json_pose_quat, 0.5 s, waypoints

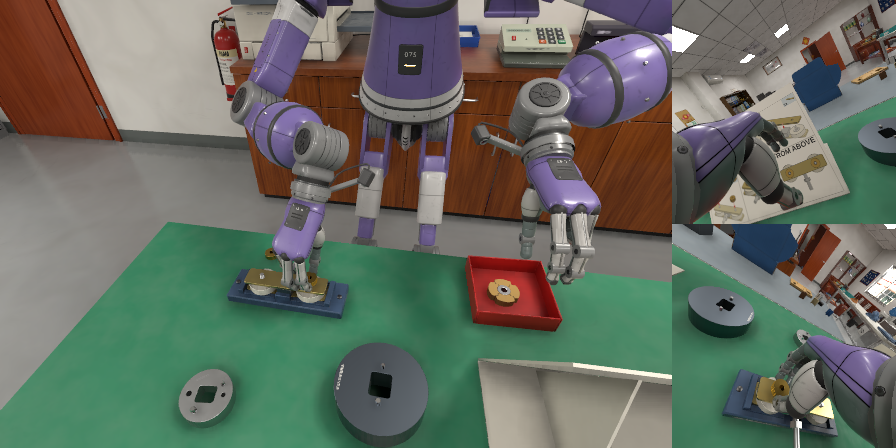R 522 -122 63, 0 1 -100, 97 -25 0, 19, tips 14 29 124, 24 64 125, 6 62 124, -10 42 56. L 529 218 173, 42 3 -91, -88 -22 -41, 66, tips 15 -6 124, 24 -87 126, 6 -87 125, -10 -40 66. Base. Camera 912 40 534, -74 -20 -65, -22 97 -5
{"right": {"position": [0.522, -0.122, 0.063], "rotation": [0.003, -0.791, -0.612, -0.003], "gripper": 0.019, "thumb": [0.014, 0.029, 0.124], "index": [0.024, 0.064, 0.125], "middle": [0.006, 0.062, 0.124], "ring": [-0.010, 0.042, 0.056]}, "left": {"position": [0.529, 0.218, 0.173], "rotation": [0.144, -0.765, 0.607, -0.160], "gripper": 0.066, "thumb": [0.015, -0.006, 0.124], "index": [0.024, -0.087, 0.126], "middle": [0.006, -0.087, 0.125], "ring": [-0.010, -0.040, 0.066]}, "base": [0.000, 0.000, 0.000]}

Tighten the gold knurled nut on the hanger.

{"right": {"position": [0.523, -0.122, 0.064], "rotation": [-0.001, -0.979, -0.205, -0.001], "gripper": 0.004, "thumb": [0.019, 0.046, 0.119], "index": [0.023, 0.056, 0.123], "middle": [0.006, 0.058, 0.122], "ring": [-0.010, 0.042, 0.057]}, "left": {"position": [0.530, 0.218, 0.172], "middle": [0.006, -0.086, 0.125], "ring": [-0.010, -0.040, 0.065]}}
